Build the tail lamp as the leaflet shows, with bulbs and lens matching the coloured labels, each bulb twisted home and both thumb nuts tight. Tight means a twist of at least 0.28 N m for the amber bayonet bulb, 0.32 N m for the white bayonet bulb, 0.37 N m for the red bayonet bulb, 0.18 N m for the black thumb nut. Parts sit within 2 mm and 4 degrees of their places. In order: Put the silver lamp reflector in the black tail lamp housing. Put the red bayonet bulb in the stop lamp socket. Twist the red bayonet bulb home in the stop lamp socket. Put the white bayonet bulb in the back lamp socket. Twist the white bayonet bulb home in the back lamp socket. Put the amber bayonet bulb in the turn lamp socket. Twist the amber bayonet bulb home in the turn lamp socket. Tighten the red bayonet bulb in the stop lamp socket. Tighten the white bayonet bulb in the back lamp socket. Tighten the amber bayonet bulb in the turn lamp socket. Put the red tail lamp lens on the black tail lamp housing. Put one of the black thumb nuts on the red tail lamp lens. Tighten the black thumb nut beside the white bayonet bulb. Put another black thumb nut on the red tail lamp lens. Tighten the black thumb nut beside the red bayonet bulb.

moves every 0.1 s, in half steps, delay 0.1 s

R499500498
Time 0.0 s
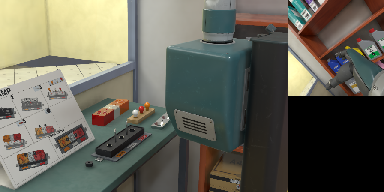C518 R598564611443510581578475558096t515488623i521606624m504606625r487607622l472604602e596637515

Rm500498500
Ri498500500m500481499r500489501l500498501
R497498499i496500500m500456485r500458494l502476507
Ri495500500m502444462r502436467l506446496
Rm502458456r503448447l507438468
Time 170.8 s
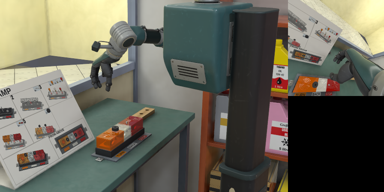C518 R461601601501600500430501571041t515519624i524575625m506575625r490540566l479539560e541564636

R419498583501476502500
R419500583499470503500
R423502581499460503500
R436502572501446502500
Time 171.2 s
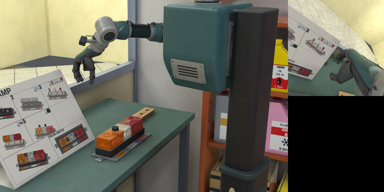C518 R443600619501600500418501557041t515519624i524575625m506575625r490540566l479539560e540559637

R451502562501434502500e492480502
R468516546501428502500e493490499
R483536532500428504500e490512494
R491562518500440504500
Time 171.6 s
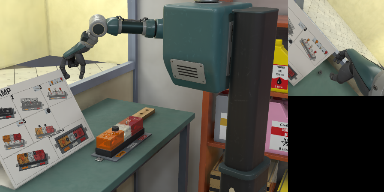C518 R432601633501600500401501514041t515519624i524575625m506575625r490540566l479539560e538556637

R497578511501462502500
R499588503500480500500
R501588497501490502500
R503588496
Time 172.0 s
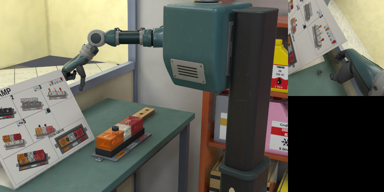C518 R430616637500600499402500483041t515519624i524575625m506575625r490540566l479539560e535564634

R501586497
R501584497e482536478
R500584496e483532475
R500572496
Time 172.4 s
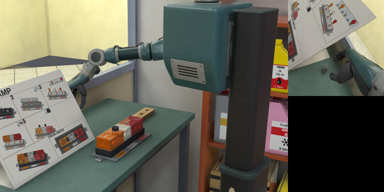C518 R430636637500600500402500481041t515519624i524575625m506575625r490540566l479539560e533573629

R501552497
R501530497
hold
R501500497
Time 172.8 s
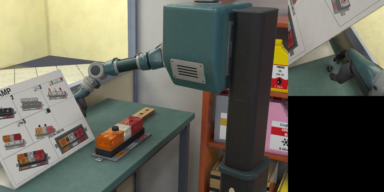C518 R430648637499600500402499481041t515519624i524575625m506575625r490540566l479539560e531578625

hold
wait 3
R501496497
hold
hold
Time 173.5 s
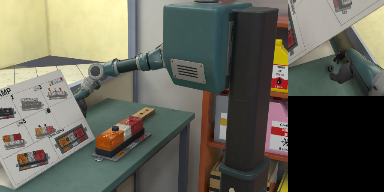C518 R430648637499600500402499481041t515519624i524575625m506575625r490540566l479539560e530578625

hold
R503510496499500498500
R503522496
R502526495
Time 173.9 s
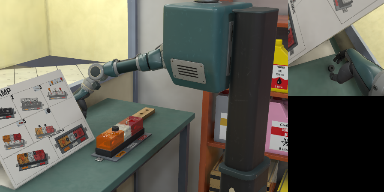C518 R430650637500600499402500481041t515519624i524575625m506575625r490540566l479539560e530578625

R502522495
R503514496
hold
hold
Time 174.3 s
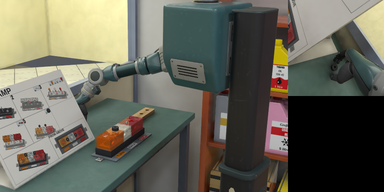C518 R431654636500600499402500481041t515519624i524575625m506575625r490540566l479539560e529581622

hold
Rt500505500i500495500m500495500
R499498498503500501500t500511500i500489500m500489500
Rt500511500i500488500m500489500
Rt500510500i499489500m500489500
Rt500503499i499498499m500498499
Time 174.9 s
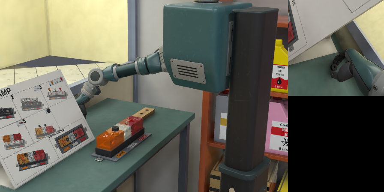C518 R430654637500600500402500481023t515528624i524566625m506566625r490540566l479539560e529581622

Rt501510497i499496498m500497498r500501498l500501498
Rt502518494i499494497m500495497r500500497l501500497
R503496496t502518494i499492498m500493497l501500497
R503476496t502517495i498490498m500492497r500500497l501500497
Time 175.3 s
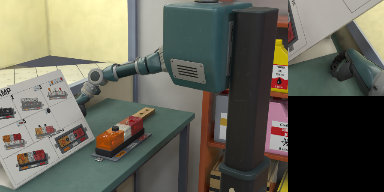C518 R430654637500600500402500481019t515530624i524565625m506564625r490541564l479539558e529581622

R503450496i498490497m499491497r500500497
R503418496l500500498
R507400492r500500497l500500498e524454537
R530398480e548452545
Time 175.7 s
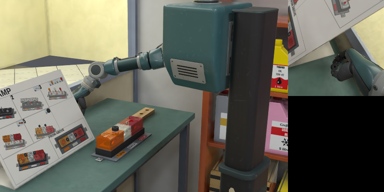C518 R431644637500600501402500481018t515530624i523564625m506563625r490540561l479539555e532577627

R560414464498498501500t502518494m500493497r500501497l500501498e573464545
R587450450498488501500e589482537
R600482441499472498500e590492525
R604500437498444496500t501517494r499501498l500501499
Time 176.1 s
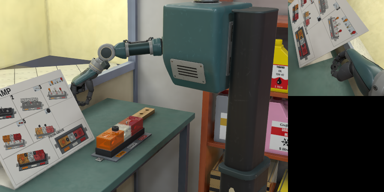C518 R442626630498600501403499478018t515530624i523564625m505563625r491541558l479540553e547568636

R598502438498418496500
R587502446499404498500
R576502451497398499500
R567500456497396499500t502517495r500502499l500501499
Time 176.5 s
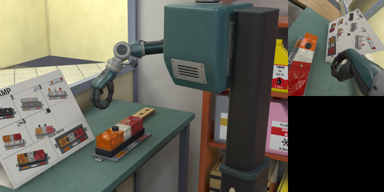C518 R464626618499600502428501431018t514531623i523564625m505563625r490542556l478541551e560569639

R560500460497396499500e467500497
R551500464499396498500e455494496
R543498471499396498500e446496492
R534500475498396496500e440496488
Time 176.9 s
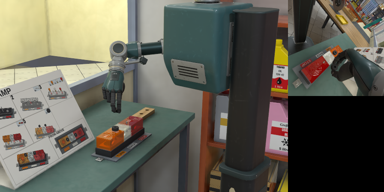C518 R477626611499600501496501400018t514530624i523564625m505563625r490543556l478542551e555569638

R526500480499396498500e436494486
R517500485499396498500e434486485
R510498488501396497500e427456490
R503500494501398497500e426434491
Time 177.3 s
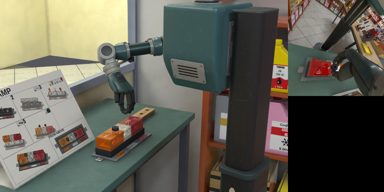C518 R484626607498600500567501425018t514530624i523564625m505563625r490543555l478542551e543567636

R498498496501398497500e428424488
R499500498501398497500e437436483
R499504498501404497500e448442482
R501510497499430498500
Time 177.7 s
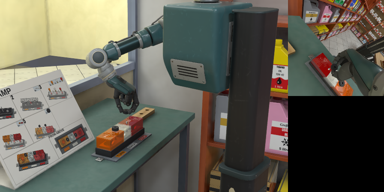C518 R484627606499600501600501493018t514530624i523564625m505563625r490543556l478542551e528552633

R501516497500460500500
R501512497500482500500
hold
hold
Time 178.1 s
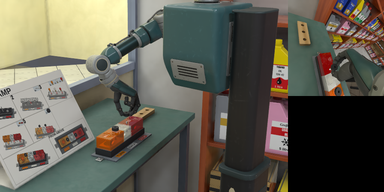C518 R484629607499600500596501529018t514530624i523564625m505563625r490543556l478542551e524548631

R500500496
hold
hold
R498502496
hold
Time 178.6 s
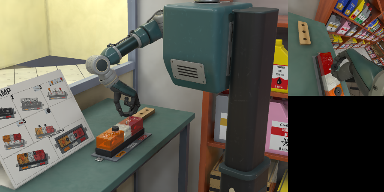C518 R484629606499600500596501529018t514530624i523564625m505563625r490543556l478542551e524549631

hold
hold
R503506496
R503514496
R503516496
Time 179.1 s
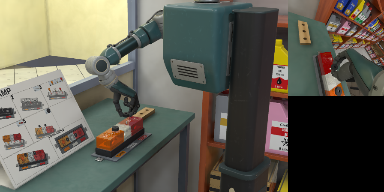C518 R484630606499600500596501529018t514530624i523564625m505563625r490543556l478542551e524549631

R500514496
R500512496
R501508497
R503504496
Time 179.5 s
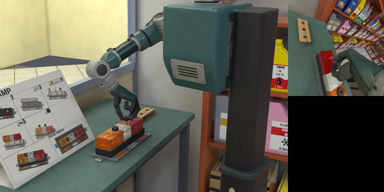C518 R484634606499600500596500529018t514530624i523564625m505563625r490543556l478542551e523551631

R503504496
R499504498
R497502499
R498502496
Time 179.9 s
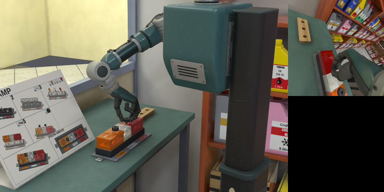C518 R484635606499600500596501529018t514530624i523564625m505563625r490543556l478542551e523552630

R501502497
R501504497
R501504497
hold
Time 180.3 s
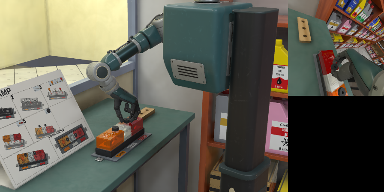C518 R484636606499600500596501529018t514531624i523564625m505563625r490543556l478542551e523552630

hold
R499502498500548500500e505510502
R498502501499598498500
R498502501499618498500e538524516
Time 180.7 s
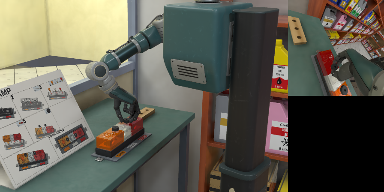C518 R484636606500600500600500505018t514531624i524564625m505564625r490543556l478542551e524553631

R499502498500620500500t504516495m500491497
R499502498501620502500e567516528
R499502498501620502500
R499502498501620502500e590508530
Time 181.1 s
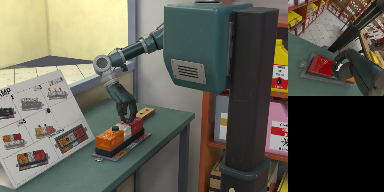C518 R484636606500600500567500426018t514531623i524564625m505564625r490543556l478542551e535557635

R499502498500620500500
R501502497500620500500e601498522
R501502497501616502500
R501500497501606502500
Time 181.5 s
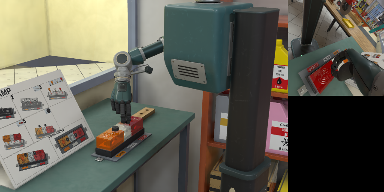C518 R484636607501600500486500401018t515531624i524564625m505563624r490543556l478542551e555558641

R501500497501594502500e569476507
R501502497501584502500
R501502497501572502500e536472504
R501502497501562502500
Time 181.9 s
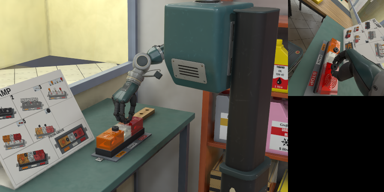C518 R484636606501600500427501432018t515531624i524564625m505563624r490543556l478542551e570553643

R501502497500560500500e534512496
R502502495500560500500e550550488
R502502495500566500500m500494498e550574479
R501504497502572499500e542582473
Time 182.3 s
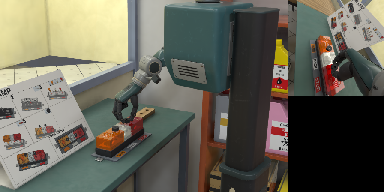C518 R485635606501600499404500471018t515530624i524563625m505563624r490543556l478542551e577555642

R501504497503578501500
R501504497503590501500
R499504498502602499500
R497502499504612498500
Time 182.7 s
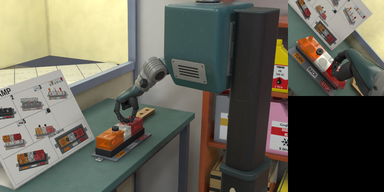C518 R485636606500600499405500532018t514531624i524563625m505563625r490543556l478542551e581571637

R496502497504614498500t503515495i499493498e422580464
R496502497504580498500t501507498i500497499m500498499
R499502498502534499500t501500500i500501500m500501500
Rt502500500i500502500
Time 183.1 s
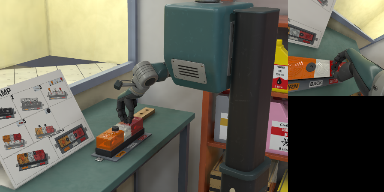C518 R484636606500600499445500584019t512529624i524562624m505563625r490543556l478542551e569586630

R501500497502502499500t502499500i500503500m500502500
Rt501499500i500503500m500503500
Rt501496500i500505500m500505500
Rt501494500i500505500m500506500r500499502l500499501
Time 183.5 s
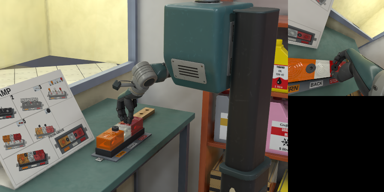C518 R484636606500600500446500584024t514527624i524566624m505566625r490543556l478542551e568587630

Ri500504501r500498506l501498505
R501500497500496500500i500503501m501503501r500498505l500498504
R502500499500460500500r500498507l501499506
R504500498500414500500
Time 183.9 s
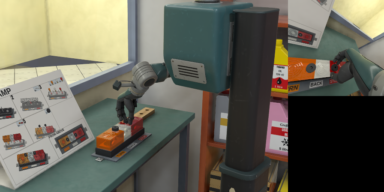C518 R484636606500600499442500582035t514522624i524571625m506571625r490541561l478540555e568587630

R508500498500392500500t501500501r500499504l501499504e572420535
R505498497500390500500r500500502l500500502e557418531
R501498497498400501500
R499498498498412501500l500500501
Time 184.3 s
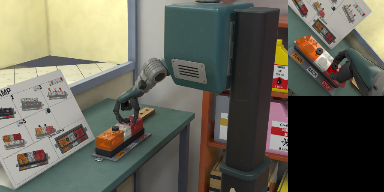C518 R485636606501600501402501519035t515521625i524571625m506572626r490540565l479539559e581572637

R499498498498418501500e488432524
R499496498498424501500e468426526
R498496501498432501500e461436520
R497498499498438501500
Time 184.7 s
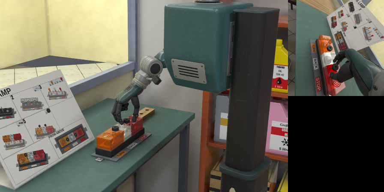C518 R485636606501600501408501461035t515521625i524571625m506572626r490540566l479539560e579559641

R497498499500438500500
R498498496500430500500
R497496495498418501500
R498498496497410499500e439520496
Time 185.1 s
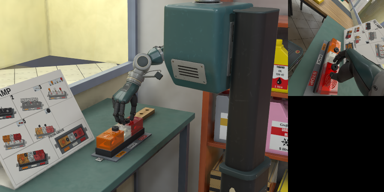C518 R485636606500600501439501421035t515521625i524571625m506572626r490540566l479539560e571555643

R496500497499398498500
R496500497500388500500e399508487
R498500496500382500500
R499498498502382499500
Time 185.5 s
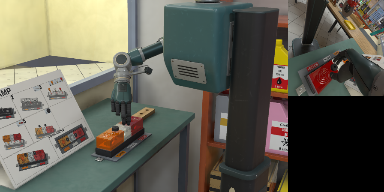C518 R484636606499600500512500401035t515521625i524571625m506572626r490540566l479539560e554559641

R501500497502382499500e404496471
R502500499502380499500
R500500500502380499500e421486469
R500500500504382498500t500505500i500497500m500496500
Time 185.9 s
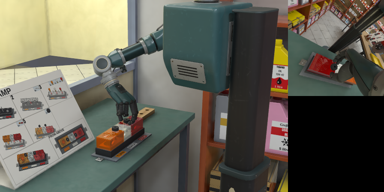C518 R484636606499600499585500447035t515521625i524571625m506572626r490540566l479539560e535558635

R499498498504382498500t500510500i500491500m500490500e447478476
R501498497504392498500t500507500i500493500m500494500
R501500497503432501500t500507498i500496499m500496498l500500499
R498500501503486501500t501512496i499495498m500495497r500500497l501500497
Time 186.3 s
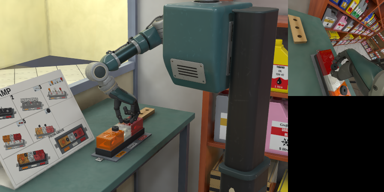C518 R484636605500600499597500524021t515529625i524566626m506565626r490540566l479539560e524554630

R498500501503548501500t501519493i499491497m499492496e509506504
R500500500503596501500r500500497
R500498500500616500500t503517495i499491498m500491497r500500497l501501497
R502498499500620500500e558520524
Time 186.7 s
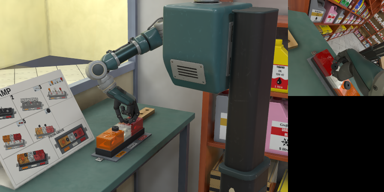C518 R484636606500600500598500481018t514532623i524565625m506564624r490540563l479539557e526556631

R502498499501620502500t504516495i498491497r500500497
R501498497501620502500r500500497l500500498e581508530
R501498497501620502500
R501498497500620500500r500501497l500500498e602502526
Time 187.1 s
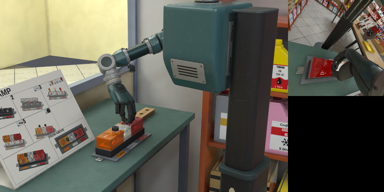C518 R484636606500600501548501412018t515531624i524565625m507564625r490540559l479540554e540559637

R503498496500620500500
R502498495501616502500e605492515
R502498495499604503500m499493497r499501499l500501499
R502498495499592503500e567470508
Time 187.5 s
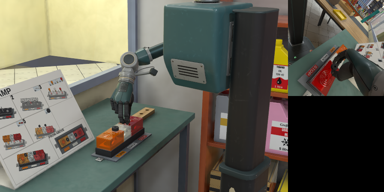C518 R484636607501600501464501407018t515531624i524564625m507563625r490541557l479540552e561558642

R502498495501584502500
R502498495501574502500r500502499l500501499
R502498495500566500500e533496499
R502498495498560501500e539522493
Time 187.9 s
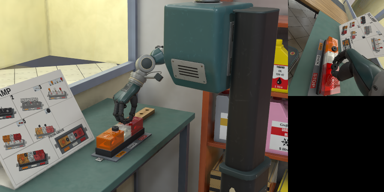C518 R485636606500600501418501442018t514531624i524564624m506563624r490542556l478541551e572553643

R501498493499562503500e546550485
R501500493501570502500e548574475
R502500495502576499500e538584469
R502500495502582499500t505518494i499492498
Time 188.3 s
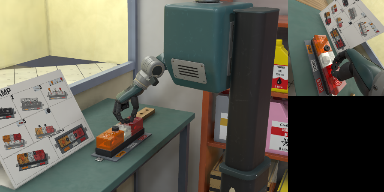C518 R485636606501600500401500487018t514531624i524564624m506564624r490543556l478542551e581562640

R500500496503594501500
R497500495501606502500
R495498496501614502500e438580467
R495498496503608501500t503512496i499494498m500495498
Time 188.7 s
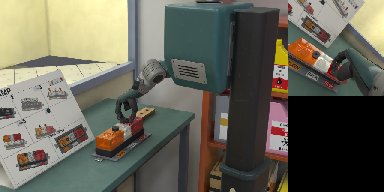C518 R485636606500600499417501556018t515531624i524565625m506564624r490543556l478542551e580578634

R495498496504566500500t501504499i500498499m500499499
R497498495502524499500t501500500i500501500m500501500
Rt501499500i500502500m500502500
R498498496t501499500i500503500m500502500
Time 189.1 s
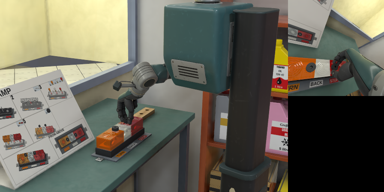C518 R485636606500600500446500584020t514530624i524565625m506565624r490543556l478542551e569589628

Rt501498500i500503500m500502500
Rt501494500i500505500m500505500r500499502l500499501
Rt501493500m500505500r500498504l500499504
Ri500503501m500504501r500499503l501498506
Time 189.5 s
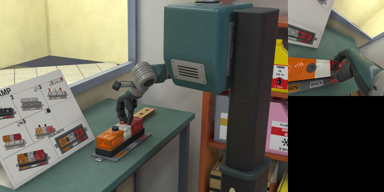C518 R484636606500600500446500584028t515526624i524569625m506569624r490542557l478541551e569589628

R502498499r500499506l500500504
Rl500500502
Rl500500502
Rr500500502
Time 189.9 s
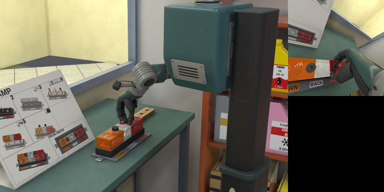C518 R484636606500600500446500584035t515522624i524572626m506572625r490541563l478540556e569589628

Rr500500502
Rr500500502l500500501
R502498499500470500500
R503498501500422500500r500499501l501500501e562438533
R504498500500394500500
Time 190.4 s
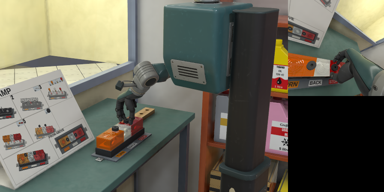C518 R484636606501600500433500574035t515521624i524572626m506572625r490541565l478540558e571587630

R504500500498390501500
R502500499498396501500l500499501
R499496498498408501500e516432526
R498496496498416501500e490428528
